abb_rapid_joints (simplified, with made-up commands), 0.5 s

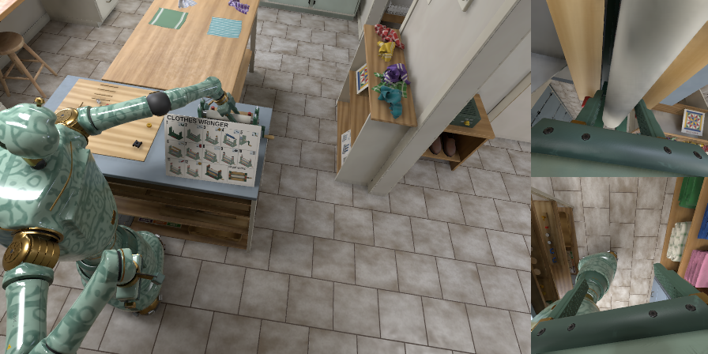R joints 124 76 -92 128 159 -133 103, 341 -331 273, 0 0 -100, 0 -100 0, 110. L joints 106 10 126 48 -70 -69 121, 676 481 120, 52 -13 -84, 24 97 0, 54. Torso joints 332. Base. Camera 607 -566 1219, 13 53 -84, 99 -11 9
T_ROB_R: MoveAbsJ [123.8,76.3,-91.7,127.8,158.8,-132.8,102.9], v10, fine, tool0;
T_ROB_R: g_MoveTo 110.0;
T_ROB_L: MoveAbsJ [105.7,9.5,125.7,48.0,-69.7,-68.7,121.0], v10, fine, tool0;
T_ROB_L: g_MoveTo 53.5;
Set_torso [332.3];
Set_base [0.0,0.0,0.0];

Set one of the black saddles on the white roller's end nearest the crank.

T_ROB_L: MoveAbsJ [111.5,8.3,122.8,50.0,-72.1,-74.4,123.5], v150, fine, tool0;
Set_base [-0.1,0.0,0.0];
